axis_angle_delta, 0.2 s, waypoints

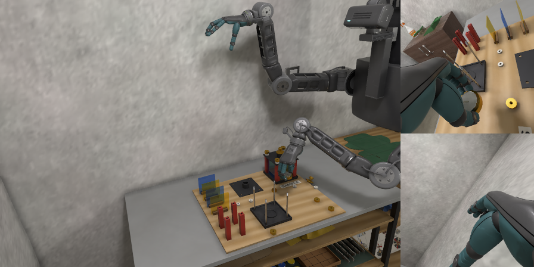R 666 -286 709, 59 -6 -80, 80 -7 59, 96, tips 15 -12 123, 21 106 124, 4 106 125, -13 107 122. L 491 -51 129, 1 0 -100, -88 -47 -1, 39, tips 15 -17 124, 24 -70 126, 6 -71 125, -10 -42 56. Base. Camera 1131 877 830, -25 -88 -39, -94 32 -10

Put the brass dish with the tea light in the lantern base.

right position: 0.0 0.0 0.0
left position: 1.6 0.9 3.6; rotation: 0.06 0.15 -0.99 3.0; gripper: 2.4; thumb: 0.2 -1.8 -0.3; index: -0.1 0.9 -0.2; middle: 0.0 0.7 -0.2; ring: 0.0 0.0 0.1
